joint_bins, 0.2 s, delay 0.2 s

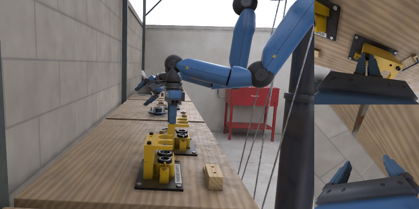R joints 28 -3 106 -7 -56 -63, 516 -469 170, 61 -44 -66, -34 62 -71, 94. L joints -32 22 80 0 -101 -156, 493 -44 126, 0 0 -100, -14 -99 0, 12. Torso joints 831. Base. Camera 865 966 348, -29 -95 -15, -96 29 3

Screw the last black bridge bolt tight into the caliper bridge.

128 128 128 128 128 128 254 128 128 127 128 128 187 62 128 128 128 128
